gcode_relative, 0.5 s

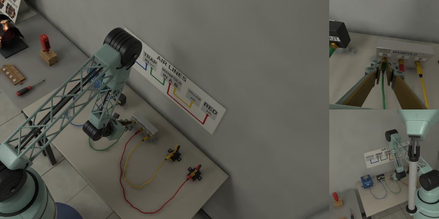R 713 29 890, 73 -1 -68, -2 -100 0, 13. Base. Camera 46 -584 2455, 48 29 -83, 68 -72 14

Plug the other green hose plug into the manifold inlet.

G91 G1 X0.7 Y0.3 Z0.5 A0.0 B0.0 C0.0 S26.7
